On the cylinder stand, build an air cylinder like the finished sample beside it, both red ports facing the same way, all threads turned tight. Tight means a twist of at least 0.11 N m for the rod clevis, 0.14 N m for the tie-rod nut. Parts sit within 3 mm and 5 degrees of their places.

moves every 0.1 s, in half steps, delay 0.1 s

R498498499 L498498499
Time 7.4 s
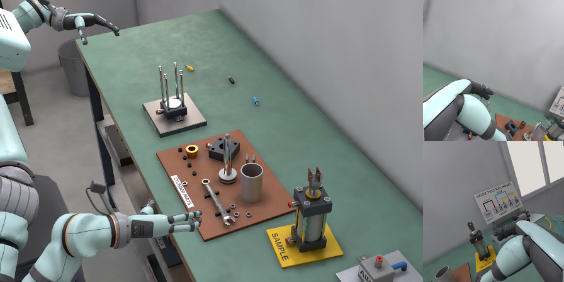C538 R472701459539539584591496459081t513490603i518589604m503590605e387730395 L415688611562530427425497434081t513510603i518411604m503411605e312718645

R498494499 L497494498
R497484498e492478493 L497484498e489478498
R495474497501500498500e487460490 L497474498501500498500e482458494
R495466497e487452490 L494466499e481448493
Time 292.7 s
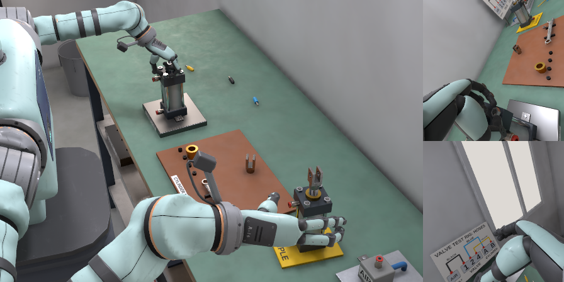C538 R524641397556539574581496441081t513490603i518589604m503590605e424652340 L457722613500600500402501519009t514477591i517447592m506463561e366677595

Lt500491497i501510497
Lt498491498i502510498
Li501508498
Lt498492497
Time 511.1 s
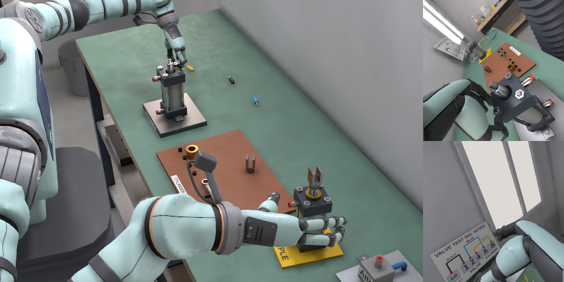C538 R524641397555539574581496441081t513490603i518589604m503590605e424652340 L463723629500600500443500582012t515478591i514443592m505463562e400666602

L498496499500474500500
L498496499501472498500
L500496500501474498500
L500496500500480500500
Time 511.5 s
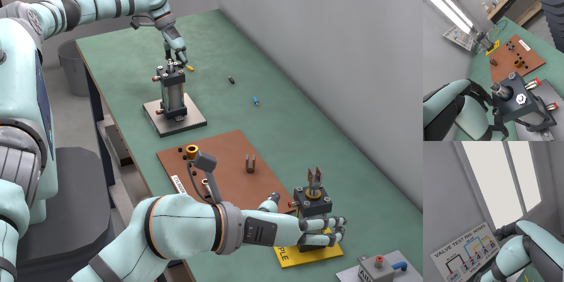C538 R524641397555539574581496441081t513490603i518589604m503590605e424652340 L463723628500600500429500570012t515478591i514443592m505463562e393666602

L499498497498486499500
L498498499
hold
hold
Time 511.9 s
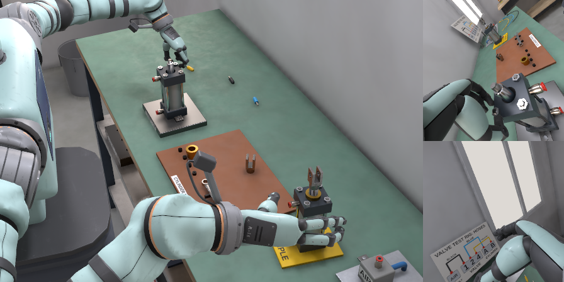C538 R524641397556539574581496441081t513490603i518589604m503590605e424652340 L463723628500600500421500562012t515478591i514443592m505463562e390666602

hold
Lt500495500i501505500
hold
Li501505500
Lt500502500i501505500
Li500505500
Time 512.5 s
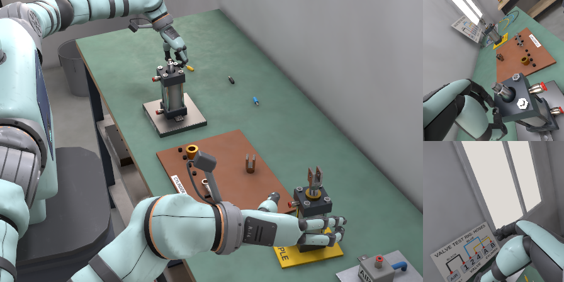C538 R524641397556539574581496441081t513490603i518589604m503590605e424652340 L463723629500600500421500562006t515474591i515448592m505463562e390666602

Li500505500
hold
Lt500495498i501504497m500500499
Lt501487494i502511492m500500497
